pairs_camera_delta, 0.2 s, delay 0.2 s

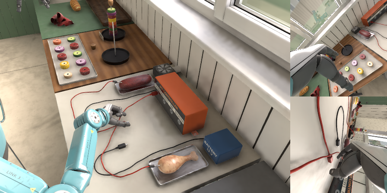R -80 89 968, 74 31 60, -31 -62 72, 26, tips 16 18 125, 15 74 125, 6 43 74. L -484 -387 1049, 0 76 65, -91 27 -31, 96, tips 15 12 123, 21 -106 124, 4 -106 125. Base. Camera 731, 0 -76 -65

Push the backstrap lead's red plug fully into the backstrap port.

R: position x=-16 y=+16 z=+5 rotation rx=+0.0 ry=+0.1 rz=+0.3 grip=-11 thumb thumb_x=-1 thumb_y=+8 thumb_z=+0 index index_x=-1 index_y=-8 index_z=+0 middle middle_x=+0 middle_y=+0 middle_z=-1 | L: position x=+0 y=+0 z=+0 | base forward=+0 left=+0 turn_left=+0.0
